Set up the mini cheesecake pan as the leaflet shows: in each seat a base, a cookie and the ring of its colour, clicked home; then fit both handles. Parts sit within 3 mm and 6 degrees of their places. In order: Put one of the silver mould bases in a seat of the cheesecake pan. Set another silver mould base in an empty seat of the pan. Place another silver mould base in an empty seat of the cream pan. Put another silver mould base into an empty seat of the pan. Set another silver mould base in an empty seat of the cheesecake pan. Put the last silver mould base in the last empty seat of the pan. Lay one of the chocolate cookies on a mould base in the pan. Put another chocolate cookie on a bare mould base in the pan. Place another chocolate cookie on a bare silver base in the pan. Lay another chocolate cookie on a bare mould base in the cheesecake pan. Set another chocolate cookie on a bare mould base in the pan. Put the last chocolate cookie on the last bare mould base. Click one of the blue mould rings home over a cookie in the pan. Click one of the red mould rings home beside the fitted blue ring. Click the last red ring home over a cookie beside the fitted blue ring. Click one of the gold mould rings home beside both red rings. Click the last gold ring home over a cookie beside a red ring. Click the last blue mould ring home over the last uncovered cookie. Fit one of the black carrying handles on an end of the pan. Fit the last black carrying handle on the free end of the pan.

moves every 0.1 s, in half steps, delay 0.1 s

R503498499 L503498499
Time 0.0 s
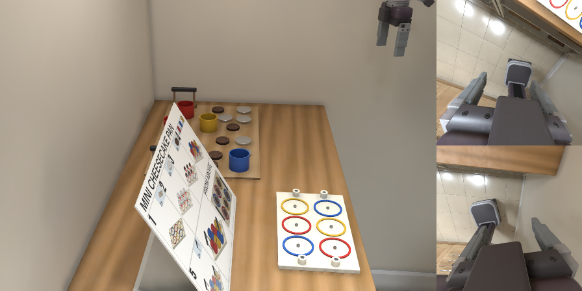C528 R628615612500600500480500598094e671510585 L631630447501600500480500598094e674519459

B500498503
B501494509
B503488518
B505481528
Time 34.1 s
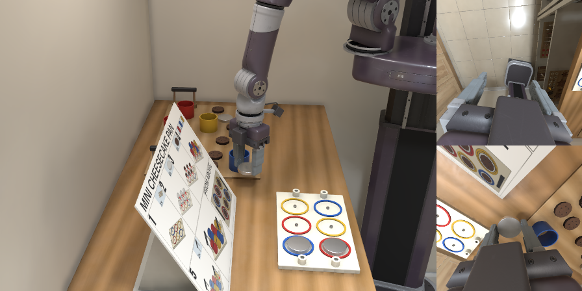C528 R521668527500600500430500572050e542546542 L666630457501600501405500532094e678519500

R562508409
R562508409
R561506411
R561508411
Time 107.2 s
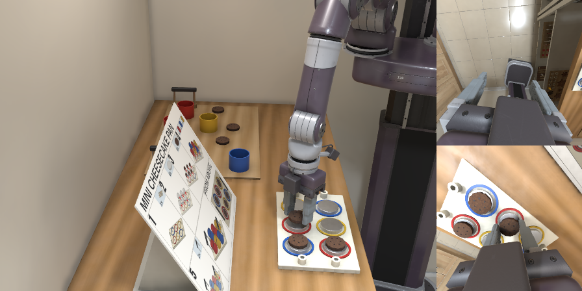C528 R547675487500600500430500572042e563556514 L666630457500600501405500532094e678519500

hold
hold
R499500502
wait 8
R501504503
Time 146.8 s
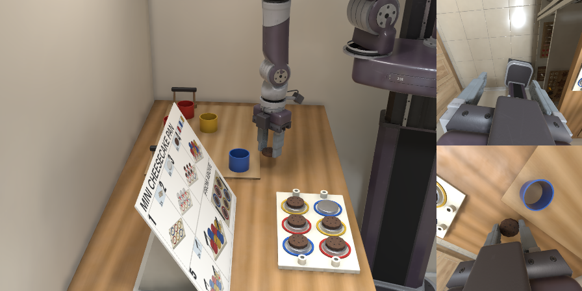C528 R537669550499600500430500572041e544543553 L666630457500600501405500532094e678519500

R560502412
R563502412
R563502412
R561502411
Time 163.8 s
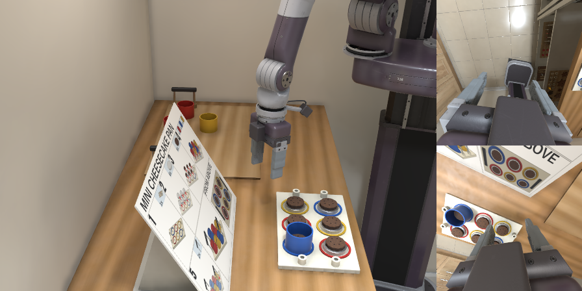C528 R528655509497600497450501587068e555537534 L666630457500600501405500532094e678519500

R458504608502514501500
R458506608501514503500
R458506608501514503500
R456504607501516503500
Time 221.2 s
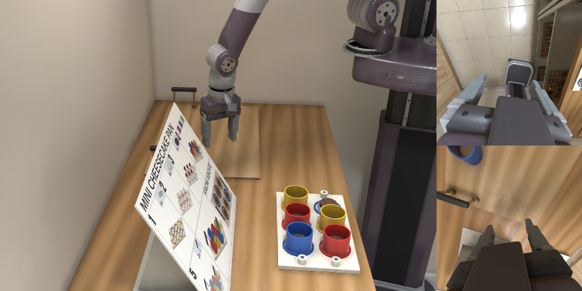C528 R499658551497600506589500546068e542545558 L666630457500600501405500532094e678518499

R421500577505498503500
R419500576
R418500578502498504500
R422504575504498505500
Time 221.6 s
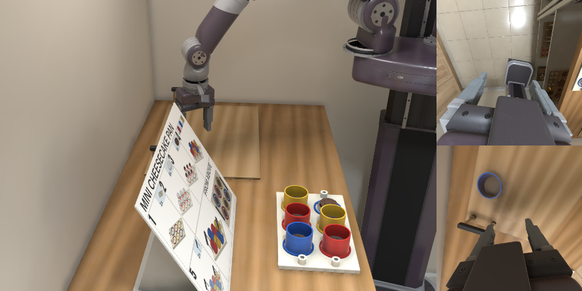C528 R482659567496600508588499547068e534551568 L666630457500600501405500532094e678518499

R429514568505498503500
R442522555
R463530538502498504500
R482530520
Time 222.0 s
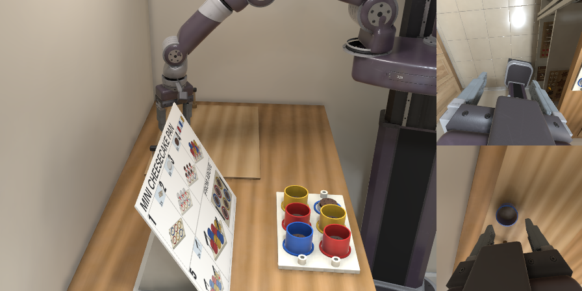C528 R468662580496599510587499548068e527562575 L666630457500600501405500532094e678518499

R495520508
R501510503502500501500
hold
hold
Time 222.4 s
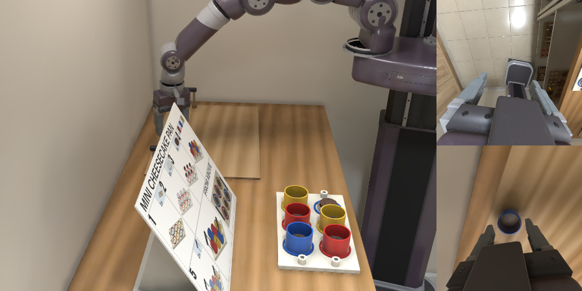C528 R467667581495599511587499549068e526568576 L666630457500600501405500532094e678518499

hold
R502512501
R503526502499500502500
R503532502
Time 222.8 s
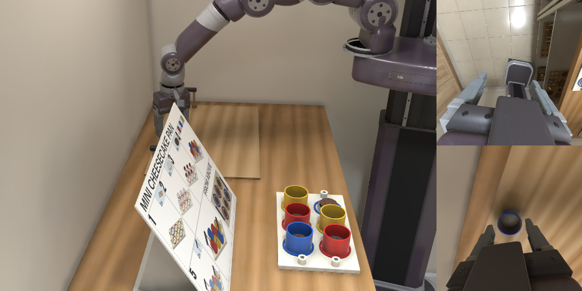C528 R467669581494599511587500549068e526569576 L666630457500600501405500532094e678518499

R502528501
R502522501
R502514501
R503506502
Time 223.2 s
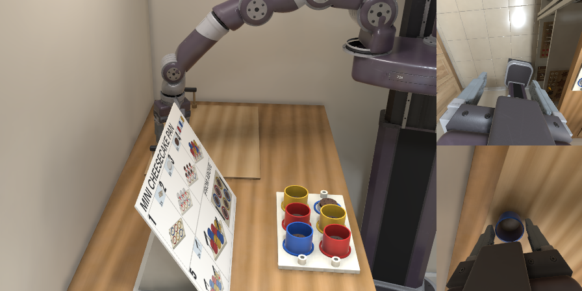C528 R466674581494599511587500549068e525575576 L666630457500600501405500532094e678518499

R504502501
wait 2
R502498501
hold
R502498501500500500480
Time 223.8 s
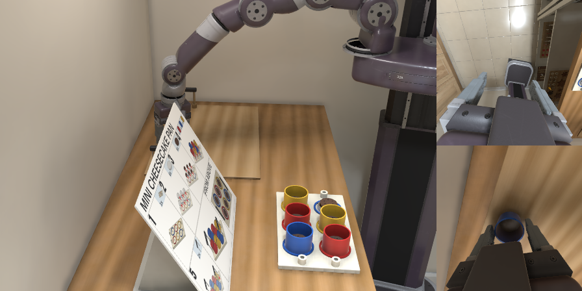C528 R467675581494599511587500549068e525576576 L666630457500600501405500532094e678518499

hold
hold
hold
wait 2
R503486502
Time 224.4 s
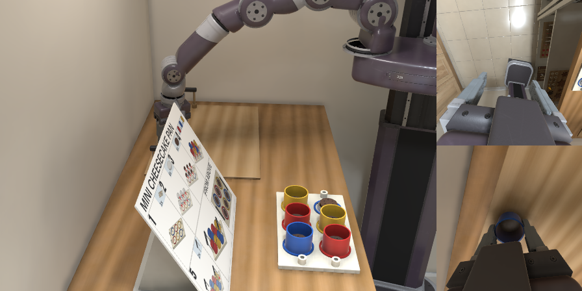C528 R467676581494599511587500549057e525576576 L666630457500600501405500532094e678518499

R504472501
R509452497
R520438487
R546440470
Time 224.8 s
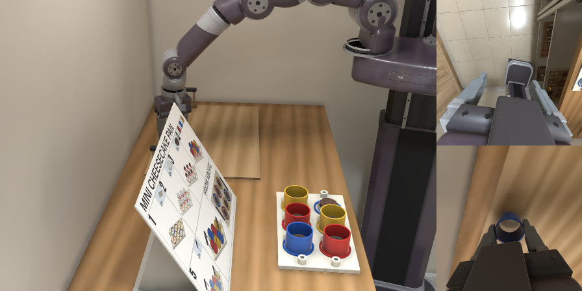C528 R467669580493599511587501549057e526570576 L666630457501600501405500532094e678518499

R570452452
R584468441
R591482435
R593492434
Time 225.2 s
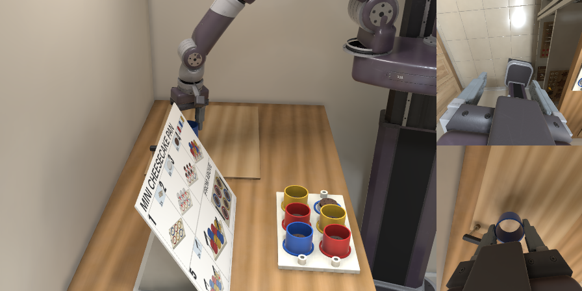C528 R481661570493599511587501549057e532554570 L666630457500600501405500532094e678518499

R593494434
R592492436
R593492434
R593492434
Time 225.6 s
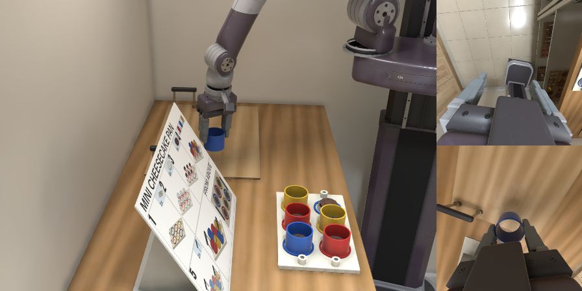C528 R500659555493599511587501549057e541546562 L666630457501600501405500532094e678518499

R592494436
R592494433
R591494435
R592494436
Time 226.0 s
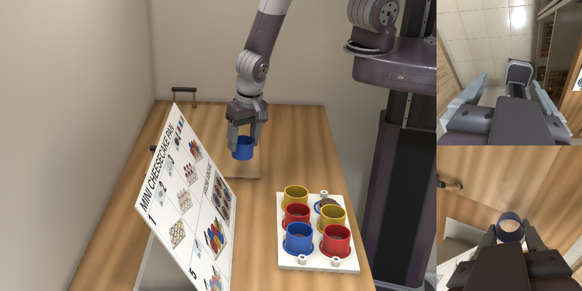C528 R519658541493599511587501549057e551541552 L666630457500600501405500532094e677518499

R592494436
R591494435
R591494435
R591492435
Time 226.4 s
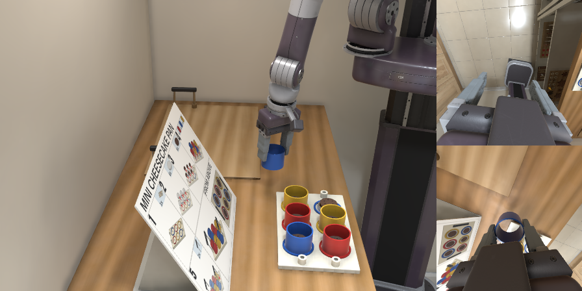C528 R537657527493599511587501549057e562538543 L666630457500600501405500532094e677518499

R592494436
R591496435
R589502437
R579520445
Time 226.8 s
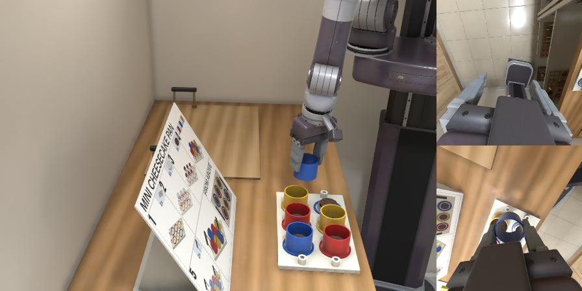C528 R556657513493599511587501549057e574537534 L666630457500600501405500532094e678518499

R563538455
R539546473
R519544489
R507530497
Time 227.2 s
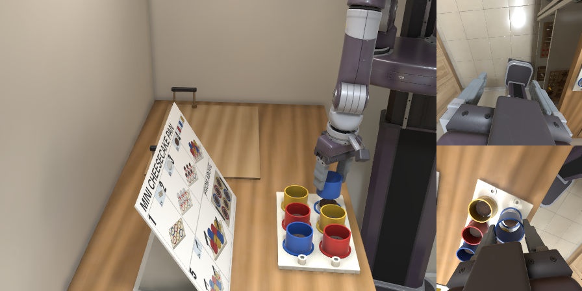C528 R567664504493599511587500549057e582544526 L666630457500600501405500532094e678518499

R502518501
hold
hold
hold
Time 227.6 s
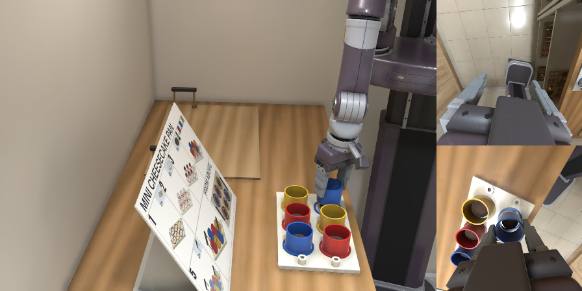C528 R567668504494599510587500549057e581548524 L666630457500600501405500532094e678518499

hold
hold
R499500502
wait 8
R502504501
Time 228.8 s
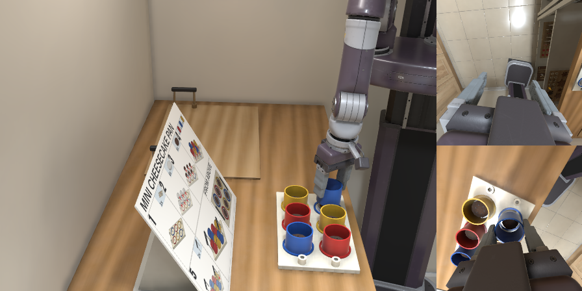C528 R567668504494599510587500549057e581548524 L666630457500600501405500532094e678518499

R503510502
R503514502
R502516501
R500516500
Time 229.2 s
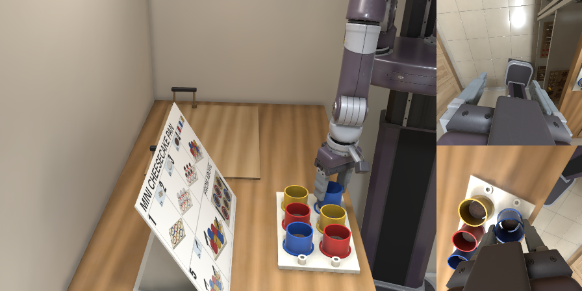C528 R568671504494599511587500549057e581550524 L666630457500600501405500532094e678518499

R499514502
R501510503
R501508503
hold
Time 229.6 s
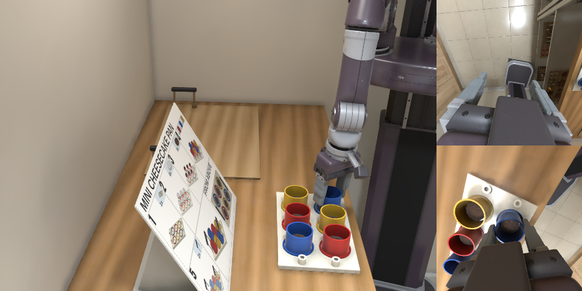C528 R567674504494599510587500549057e581552523 L666630457500600501405500532094e678518499

hold
R502504501
R502510501
R501514503
R501516503
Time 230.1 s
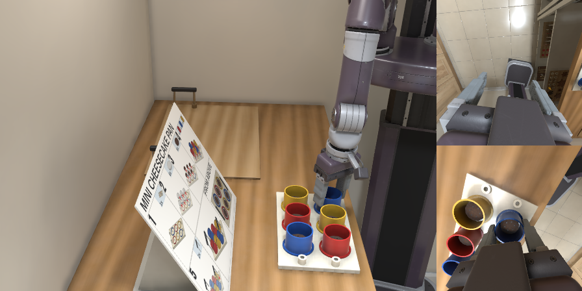C528 R568675504493599510587501549057e581553522 L666630457500600501405500532094e678518499

R501516503
hold
R501508503
R501502503
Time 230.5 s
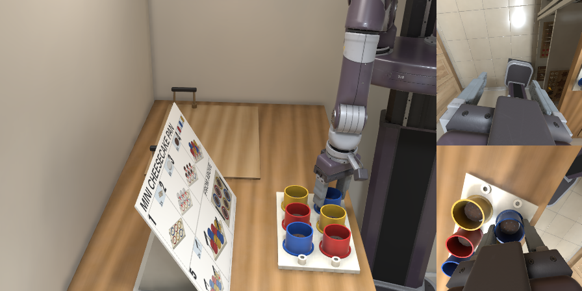C528 R568675504494599510587501549057e581554522 L667630457500600501405500532094e677518499

R501500503
R501498503
R501498503500500500500
hold
hold
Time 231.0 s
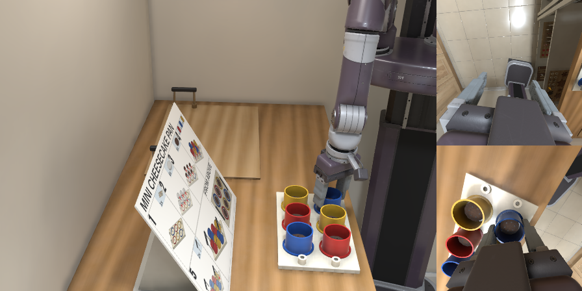C528 R568675504494599510587501549057e581554522 L666630457500600501405500532094e678518499

R501496503
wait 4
R501496503500500500511
hold
R501498503
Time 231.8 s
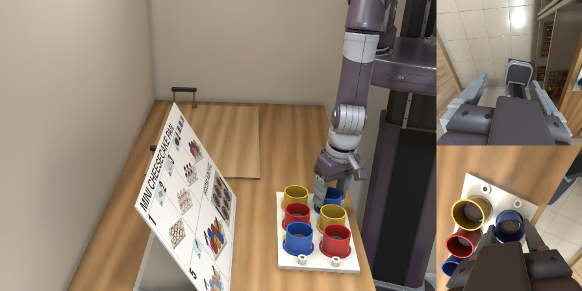C528 R568675504494599510587501549068e581553522 L666630457500600501405500532094e678518499

hold
R500500500
hold
hold
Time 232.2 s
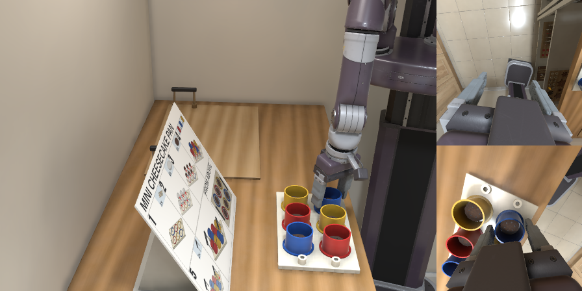C528 R567675504494599510587501549068e581554522 L666630457500600501405500532094e678518499

hold
R501490503
R501478503
R498460503500494500500
R491444506500488500500
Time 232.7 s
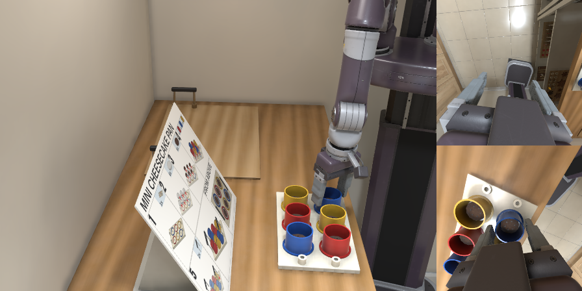C528 R567673504494599510587501549068e581552523 L666630457500600501405500532094e678518499

R473432523500482500500
R452432540500476500500
R432452556501476498500
R418476563503474499500
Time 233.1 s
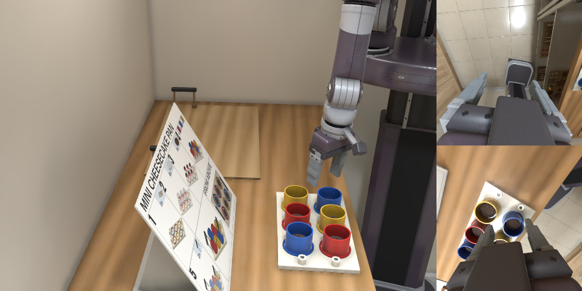C528 R562660508492599509580501559068e579540530 L667630457500600501405500532094e678518499

R413494567502474501500
R410498568502474501500
R412498569502476501500
R412498569502476501500
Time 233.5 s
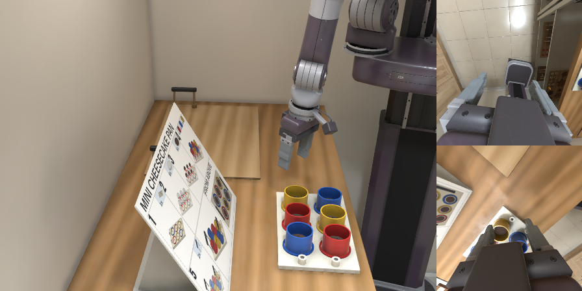C528 R544657522492599507568500573068e568537539 L666630457500600501405500532094e678518499

R409498565501474503500
R407500561501474503500
R403500553501474503500
R398498546501474503500
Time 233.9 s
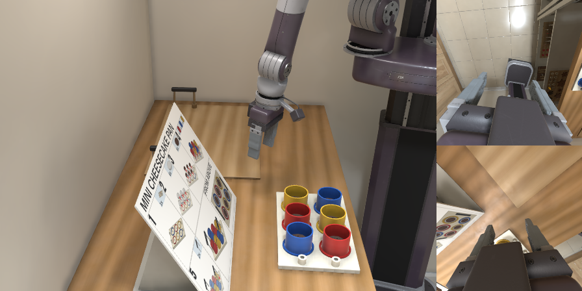C528 R525657536490599506553500585068e555537548 L666630457500600501405500532094e678518499

R395498536502474501500
R392498530502476501500
R390500529501476503500
R390500526501474503500
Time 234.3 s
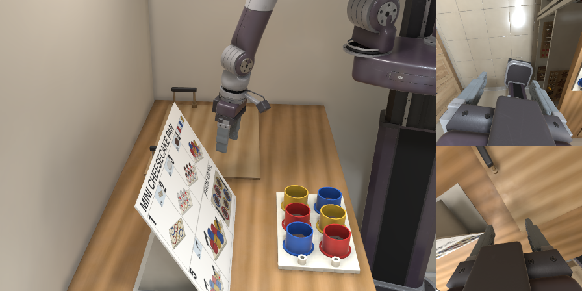C528 R503657543490599504537500593068e543541555 L666630457500600501405500532094e678518499

R390498526501474503500
R393498525501474503500
R403500525501476503500
R415502521501480503500
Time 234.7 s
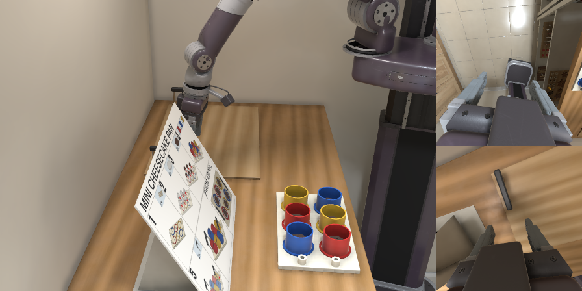C528 R480657549489599502519500598068e533550560 L666630457500600501405500532094e678518499

R437504516501486503500
R457508510501490503500
R480508506
R493504503
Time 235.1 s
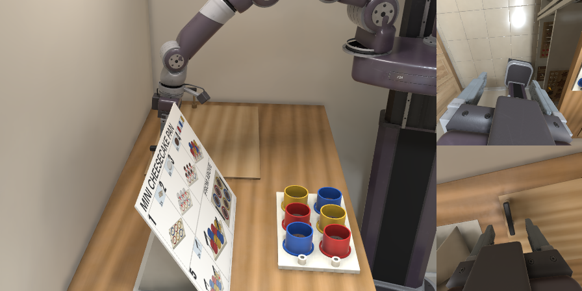C528 R466658552489599501507500600068e528561563 L666630457500600501405500532094e678518499

hold
R502500501499500502500
hold
R503498502
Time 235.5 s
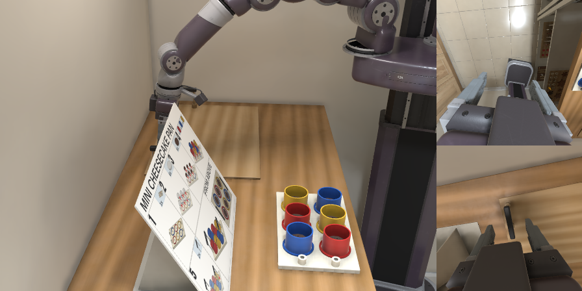C528 R465659552488599501507500600068e527562563 L666630457500600501405500532094e678518499

hold
R502498501500500500465
R503510502500498500500
R504524501
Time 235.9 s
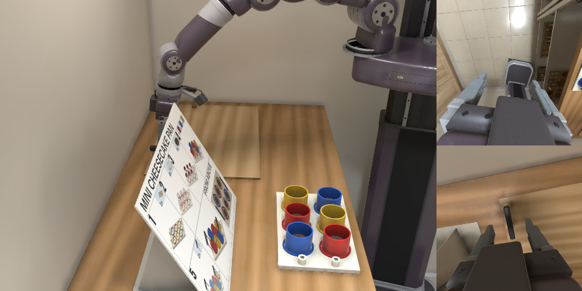C528 R465660552488599501507500600063e527562563 L666630457500600501405500532094e678518499

R504530501
R502526501
R503520502
R503512502
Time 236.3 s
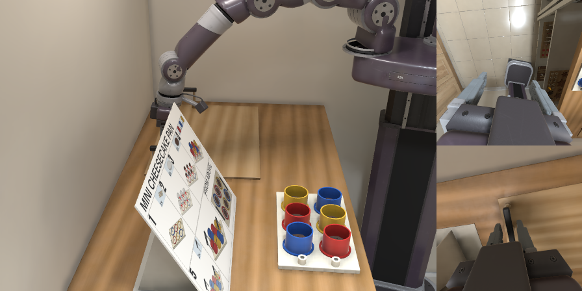C528 R465666552488599501506500600033e526567563 L666630457500600501405500532094e678518499

R503506502
R502502501
hold
hold
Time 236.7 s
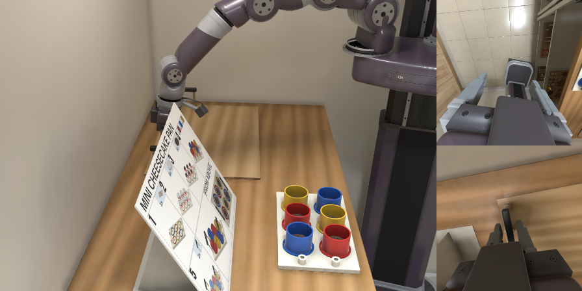C528 R465668553488599501506500600033e526569563 L666630457500600501405500532094e678518499

hold
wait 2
R506496502
hold
hold
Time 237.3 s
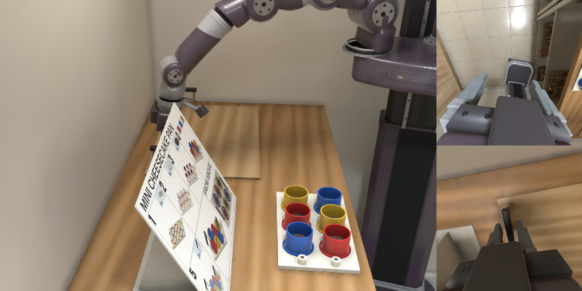C528 R465668553488599501506500600033e526568563 L666630457500600501405500532094e678518499

hold
R502496501500500500477
hold
hold
